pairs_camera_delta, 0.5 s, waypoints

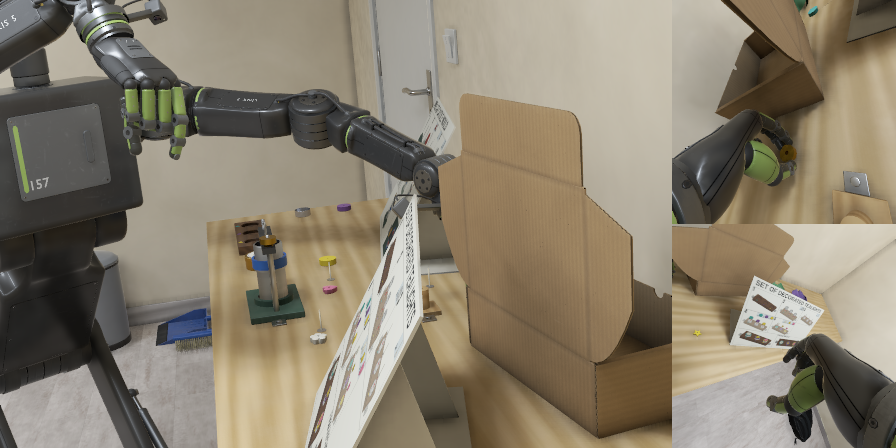R -227 -97 1143, 1 98 20, 78 11 -62, 39, tips 15 10 125, 15 83 125, 6 44 74, -10 41 66, -22 39 59. L 238 129 1418, 11 96 25, -62 -13 77, 21, tips 15 -27 124, 24 -63 126, 6 -63 125, -10 -40 63, -21 -39 56. Base. Camera 525, -10 -96 -25

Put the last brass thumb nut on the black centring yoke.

R: position x=+0 y=+0 z=+0 rotation rx=+0.1 ry=+0.0 rz=-0.1 grip=+1 thumb thumb_x=+0 thumb_y=+0 thumb_z=+0 index index_x=+0 index_y=+0 index_z=+0 middle middle_x=+0 middle_y=+0 middle_z=+0 ring ring_x=+0 ring_y=+0 ring_z=+0 little little_x=+0 little_y=+0 little_z=-1 | L: position x=-1 y=-10 z=-2 grip=-15 thumb thumb_x=+1 thumb_y=-9 thumb_z=-2 index index_x=-1 index_y=+5 index_z=-2 middle middle_x=+0 middle_y=+3 middle_z=-1 ring ring_x=+0 ring_y=-1 ring_z=-5 little little_x=+0 little_y=-1 little_z=-3 | base forward=+0 left=+0 turn_left=+0.0
